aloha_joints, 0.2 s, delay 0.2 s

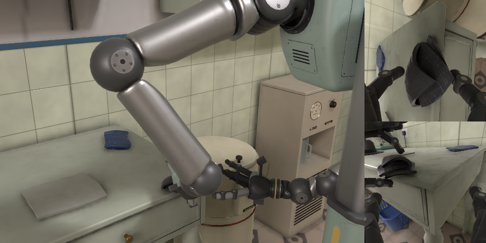R joints -10 9 -77 76 24 25 93, 225 237 840, 56 83 -1, 83 -56 0, 126, tips 0 -76 144, 23 102 130, 0 74 147, -23 103 129. L joints -22 77 -86 115 72 0 62, 218 364 868, 83 -18 -52, -55 -15 -82, 65, tips 0 44 145, 23 -100 132, 0 -39 147, -23 -102 129. Torso joints 847. Camera -634 701 1393, 87 -34 -34, -37 -93 0
[-0.391, 1.343, -1.496, 2.012, 1.258, 0.007, 1.077, 0.52, 0.000, 0.044, 0.145, 0.023, -0.100, 0.132, 0.000, -0.039, 0.147, -0.023, -0.102, 0.129, -0.167, 0.149, -1.350, 1.328, 0.410, 0.435, 1.616, 1.00, 0.000, -0.076, 0.144, 0.023, 0.102, 0.130, 0.000, 0.074, 0.147, -0.023, 0.103, 0.129, 0.847]

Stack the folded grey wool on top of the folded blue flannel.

[-0.401, 1.348, -1.501, 2.028, 1.272, 0.009, 1.069, 0.40, 0.000, 0.036, 0.145, 0.023, -0.103, 0.129, 0.000, -0.031, 0.147, -0.023, -0.102, 0.129, -0.167, 0.149, -1.351, 1.328, 0.411, 0.435, 1.616, 1.00, 0.000, -0.076, 0.144, 0.023, 0.104, 0.127, 0.000, 0.074, 0.147, -0.023, 0.102, 0.129, 0.847]
